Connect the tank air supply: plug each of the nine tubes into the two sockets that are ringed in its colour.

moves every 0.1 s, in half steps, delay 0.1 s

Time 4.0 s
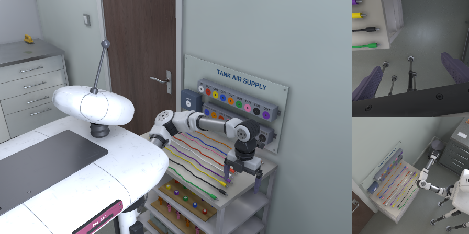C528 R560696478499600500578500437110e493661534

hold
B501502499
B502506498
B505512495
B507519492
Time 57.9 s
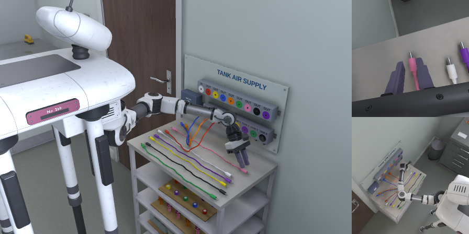C528 R579725545533586461423500436022e473665589

R499512502
R497524501
R497528501e498508499
R497526501
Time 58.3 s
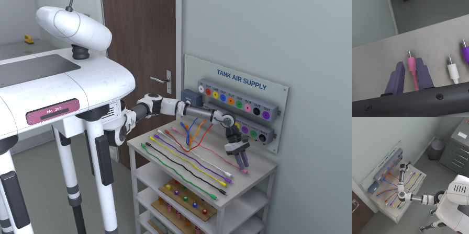C528 R579728545533586461423500437022e472666589

R500520500
R500516500
hold
hold
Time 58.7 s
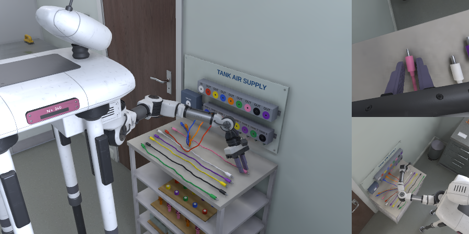C528 R579732545533586461423500437022e472668589

hold
R500500500500500500478
hold
hold
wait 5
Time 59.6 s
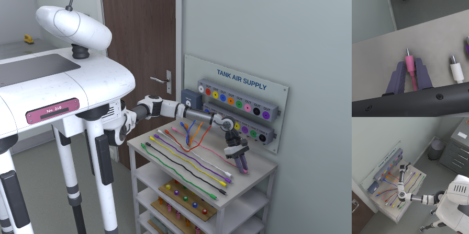C528 R579732545533586461423500437013e472668589

hold
hold
R500490500
R502470501
R502450504500494500500
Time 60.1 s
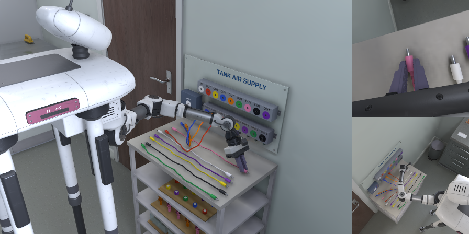C528 R579730545533586461423500436012e472667589

R503436502500482500500e493458508
R501438498500470500500e484448511
R501446498498464499500e488448509
R499456497498462499500
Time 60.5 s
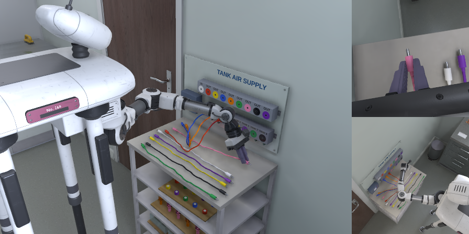C528 R579718545539586467434501425012e471660590

R501456498500462500500
R500456500500462500500
R499454502500462500500
R497456505498460499500e498448496
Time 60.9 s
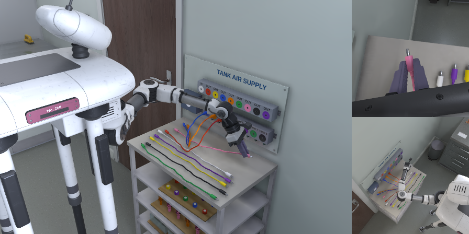C528 R579709545546586478457501410012e469650591

R497456510498460499500
R494458517500462500500
R489462526500462500500
R487470534500462500500
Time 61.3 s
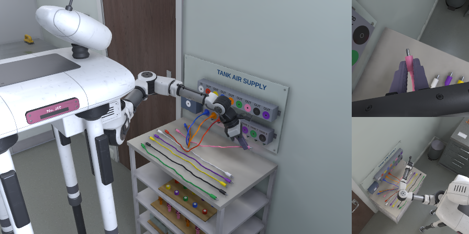C528 R578699549551586494488501401012e466638591

R484478542500460500500e485468498
R482488545500460500500e484472500
R478496548500462500500e484478500
R478502552500462500500e483486501
